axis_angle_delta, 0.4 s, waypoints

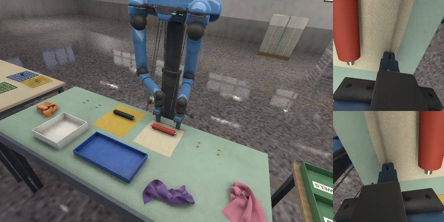R 298 92 18, 0 1 -100, 100 0 0, 2. L 299 262 18, 0 0 -100, -100 0 0, 2. Base. Camera 1198 520 824, -75 -31 -58, -42 90 8

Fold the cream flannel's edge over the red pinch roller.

right position: 1.1 0.0 2.5; rotation: -0.67 -0.60 0.44 0.5; gripper: 0.4
left position: 1.1 0.0 2.5; rotation: -0.91 -0.01 0.42 0.5; gripper: 0.3
base: 0.0 0.0 0.0
